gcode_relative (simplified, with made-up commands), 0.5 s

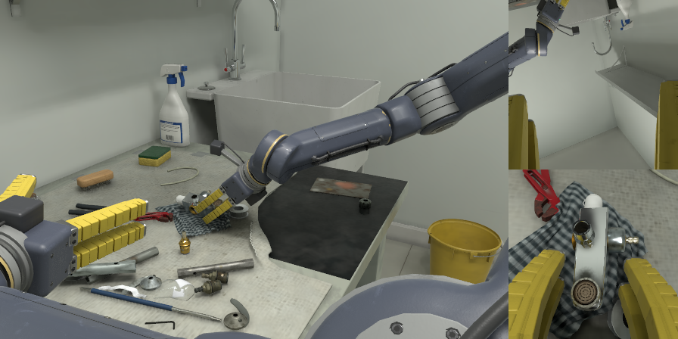R 791 -160 32, 72 -18 -67, -13 -98 12, 55. L 703 296 253, 25 -96 -7, 96 24 13, 110. Camera 311 674 493, 39 -85 -36, -91 -42 1

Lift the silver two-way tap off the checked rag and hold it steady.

T1 G91 G1 X8.5 Y-2.4 Z-7.6 A0.0 B0.0 C0.0 S54.7
T2 G91 G1 X0.0 Y0.0 Z0.0 A0.0 B0.0 C0.0 S110.2
